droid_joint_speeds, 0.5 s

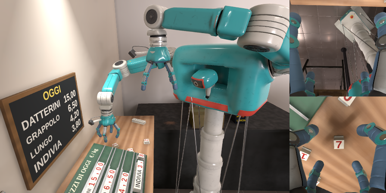R joints 54 63 -72 93 -104 70 1, 459 -364 95, 2 -2 -100, -75 -66 0, 78, tips 0 -46 124, 45 0 123, 0 46 123, -45 0 123. L joints 106 23 -67 78 -74 99 -11, 418 -25 431, 0 0 -100, 0 -100 0, 126, tips 0 73 123, 73 0 123, 0 -73 123, -73 0 123. Torso joints 574. Base. Camera 846 372 573, -64 -71 -31, -73 68 -4

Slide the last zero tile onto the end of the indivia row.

[-0.04, -0.19, 0.01, -0.78, 0.23, -0.13, -1.14, 0.38, 0.000, 0.000, 0.000, 0.000, 0.000, 0.000, 0.000, 0.000, 0.000, 0.000, 0.000, 0.000, 0.00, 0.00, 0.00, 0.00, 0.00, 0.00, 0.00, 0.00, 0.000, 0.000, 0.000, 0.000, 0.000, 0.000, 0.000, 0.000, 0.000, 0.000, 0.000, 0.000, 0.000, 0.000, 0.000, 0.000]
